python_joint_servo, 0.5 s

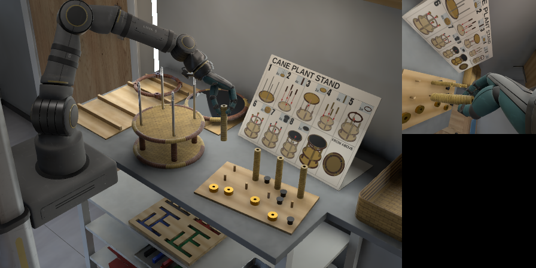R joints -36 31 -64 104 -24 34 27, 460 -250 232, -35 -45 -82, 78 -63 1, 13, tips 13 23 104, 18 52 106, 3 46 105. Torso joints 583. Base. Camera -574 -1120 1005, 62 58 -53, 68 -73 1
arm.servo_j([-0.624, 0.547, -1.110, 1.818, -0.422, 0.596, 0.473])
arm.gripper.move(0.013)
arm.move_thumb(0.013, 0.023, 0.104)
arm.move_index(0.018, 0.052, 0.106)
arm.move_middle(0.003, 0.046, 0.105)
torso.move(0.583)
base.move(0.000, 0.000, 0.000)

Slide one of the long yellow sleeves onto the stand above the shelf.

arm.servo_j([-1.545, 0.189, -1.620, 1.819, -0.683, 1.023, 0.537])
arm.gripper.move(0.000)
arm.move_thumb(0.013, 0.026, 0.103)
arm.move_index(0.018, 0.050, 0.104)
arm.move_middle(0.003, 0.045, 0.105)
